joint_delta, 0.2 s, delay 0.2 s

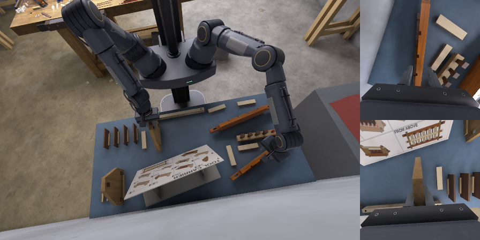R joints -14 33 -11 122 -45 21 45, 423 -179 156, 20 0 -98, 0 -100 0, 18. L joints 21 69 18 41 -39 70 -67, 649 358 101, 0 0 -100, -91 -41 0, 38. Torso joints 590. Base. Camera 786 -4 947, -43 -3 -90, 15 98 -10

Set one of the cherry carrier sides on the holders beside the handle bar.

R499499500500500501501482 L506542493480497474495500 B500500500
